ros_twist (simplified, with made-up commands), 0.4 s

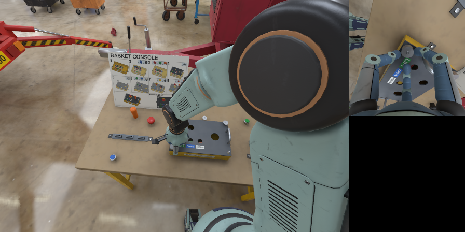R 317 235 78, 0 0 -100, 100 3 0, 34, tips 0 -24 147, 26 10 148, -20 11 146. Base. Camera 42 218 701, 57 5 -82, 10 -100 0

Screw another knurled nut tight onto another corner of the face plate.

twist: {linear: {x: -0.004, y: 0.084, z: 0.000}, angular: {x: 0.00, y: 0.00, z: 0.00}}
gripper: {position: 0.031}
thumb: {thumb_x: 0.000, thumb_y: 0.002, thumb_z: 0.000}
index: {index_x: -0.004, index_y: 0.007, index_z: -0.002}
middle: {middle_x: 0.000, middle_y: 0.000, middle_z: 0.000}
cmd_vel: {linear: {x: 0.000, y: -0.001}, angular: {z: -0.001}}
